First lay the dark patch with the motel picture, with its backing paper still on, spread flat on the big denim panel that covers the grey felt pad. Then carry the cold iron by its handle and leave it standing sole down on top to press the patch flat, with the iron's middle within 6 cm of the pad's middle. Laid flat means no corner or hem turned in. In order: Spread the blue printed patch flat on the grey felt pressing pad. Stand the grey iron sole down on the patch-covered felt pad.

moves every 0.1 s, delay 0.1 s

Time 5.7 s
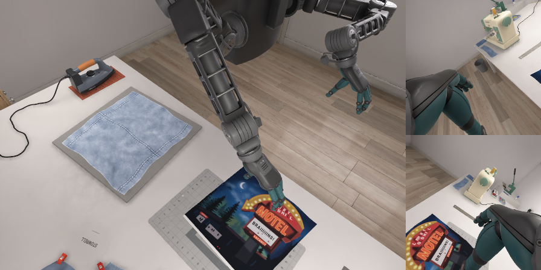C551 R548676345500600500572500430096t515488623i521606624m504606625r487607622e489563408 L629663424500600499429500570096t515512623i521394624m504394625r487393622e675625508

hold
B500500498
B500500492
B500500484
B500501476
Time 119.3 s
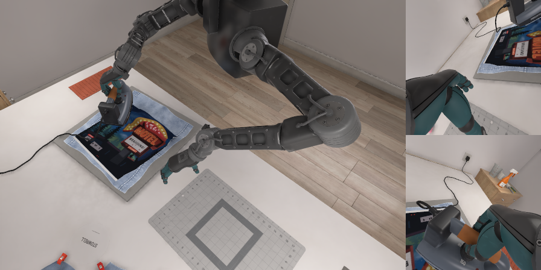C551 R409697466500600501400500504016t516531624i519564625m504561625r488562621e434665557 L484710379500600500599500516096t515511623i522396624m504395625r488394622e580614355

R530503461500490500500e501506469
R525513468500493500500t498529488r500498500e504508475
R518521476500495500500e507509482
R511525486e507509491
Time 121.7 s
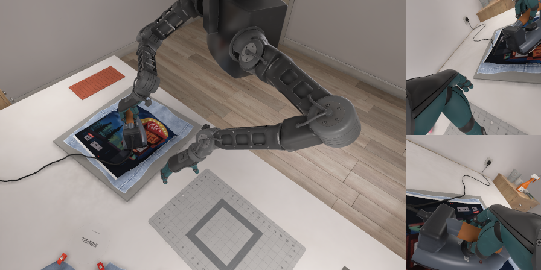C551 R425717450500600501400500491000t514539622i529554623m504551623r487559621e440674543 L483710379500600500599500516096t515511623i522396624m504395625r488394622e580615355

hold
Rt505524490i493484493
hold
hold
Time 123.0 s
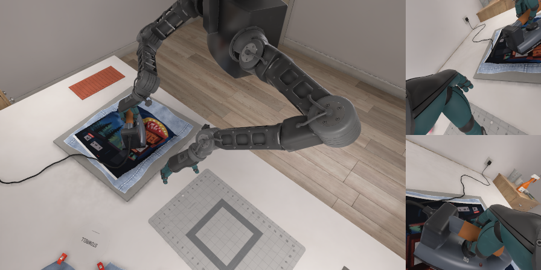C551 R425717450500600501400500490000t515539622i523556623m504551622r487556620e440674543 L483710379500600500599500516096t515511623i522396624m504395625r488394622e580614355

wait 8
Rm500499500
hold
hold
Rt507524489i497480490
hold
hold
Ri499481492
hold
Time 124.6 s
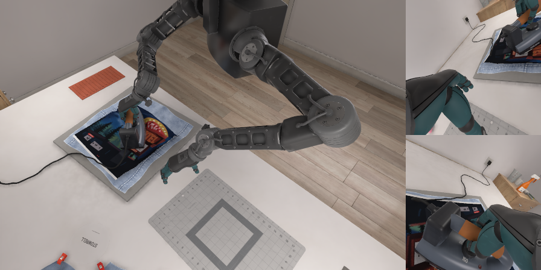C551 R425717450500600501400500490000t517540622i520557623m504550623r487554619e440674543 L483710379500600500599500516096t515511623i522396624m504395625r488394622e580615355

hold
Rt504523490i502482493m500497498r501499500
hold
hold
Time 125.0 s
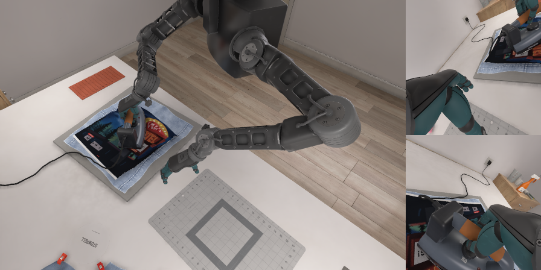C551 R425717450500600501400500490000t518540622i517558623m504549622r488553619e440674543 L483710379500600500599500516096t515511623i522396624m504395625r488394622e580614355

hold
Rt503523490i502480492
hold
hold
Rt502523490r499500500
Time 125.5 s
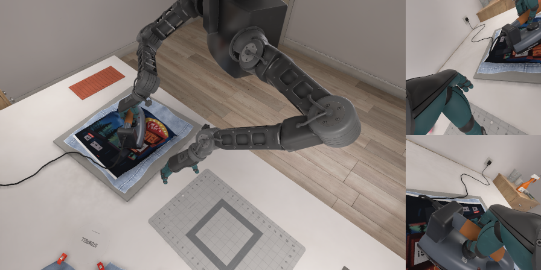C551 R425717450500600501400500490000t517540622i516558623m504549622r488553619e440674543 L483710379500600500599500516096t515511623i522396624m504395625r488394622e580614355

hold
hold
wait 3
Rt502522490i503480491m501497498
hold
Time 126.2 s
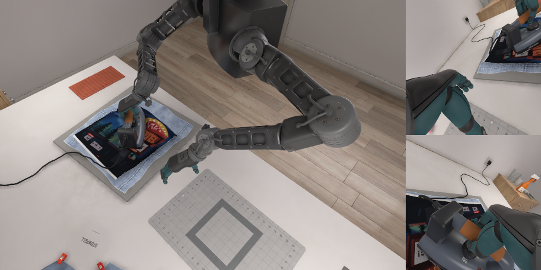C551 R425717450500600501400500490000t516540622i517558623m504549622r487553619e440674543 L483710379500600500599500516096t515511623i522396624m504395625r488394622e580614355

hold
hold
hold
hold
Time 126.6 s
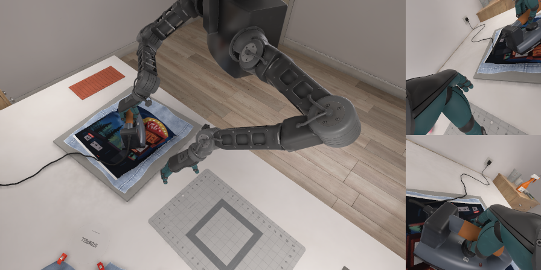C551 R425717450500600501400500491000t516540622i523556623m505549622r487555620e440674543 L483710379500600500599500516096t515511623i522396624m504395625r488394622e580614355

hold
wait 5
Rt503522491i496482492m500496497r501497499
hold
hold
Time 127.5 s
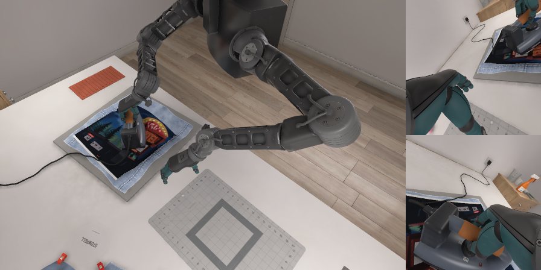C551 R425717450500600501400500491000t516540622i525556623m505549621r487555620e440674543 L483710379500600500599500516096t515511623i522396624m504395625r488394622e580614355

hold
hold
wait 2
Rt503524490i492482492r500495498
hold
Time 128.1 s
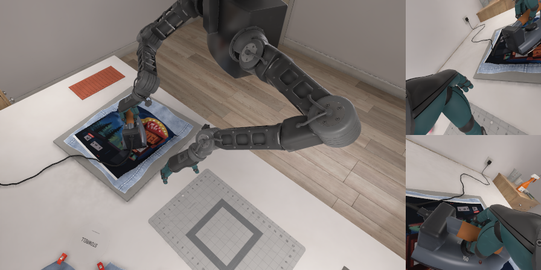C551 R425717450500600501400500491000t517539622i528554622m505549621r488556621e440674543 L483710379500600500599500516096t515511623i522396624m504395625r488394622e580614355

hold
Rt504522490i499482492
hold
Ri502483493
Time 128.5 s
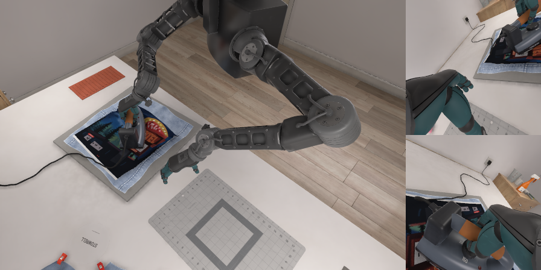C551 R425717450500600501400500490000t516539622i518556623m505548620r488553619e440674543 L483710379500600500599500516096t515511623i522396624m504395625r488394622e580614355

Rr500500501
hold
Ri498480491r500498500
Rt502521491r501496498
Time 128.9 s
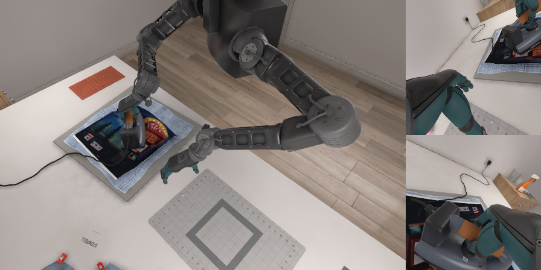C551 R425717450500600501400500491000t517540622i523557624m505549621r488554621e440674543 L483710379500600500599500516096t515511623i522396624m504395625r488394622e580614355

hold
Ri500482492m500496498
Rr500499500
hold
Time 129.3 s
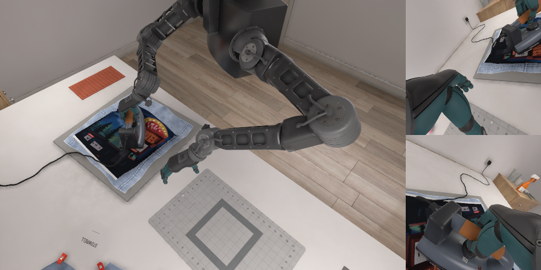C551 R425717450500600501400500490000t516540622i517557623m505548620r488552620e440674543 L484710379500600500599500516096t515511623i522396624m504395625r488394622e580614355

hold
hold
Rt501521491
hold
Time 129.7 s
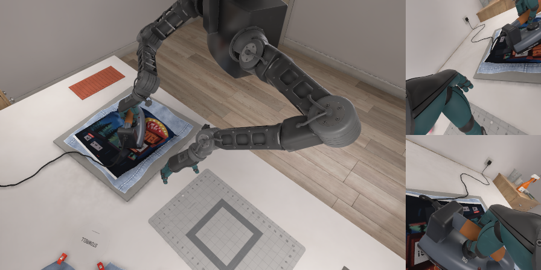C551 R425717450500600501400500490000t516540622i516557623m504548620r488551620e440674543 L483710379500600500599500516096t515511623i522396624m504395625r488394622e580614355

hold
hold
hold
hold
hold
hold
hold
Rt500521491i503481492
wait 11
Ri503480491m500496497
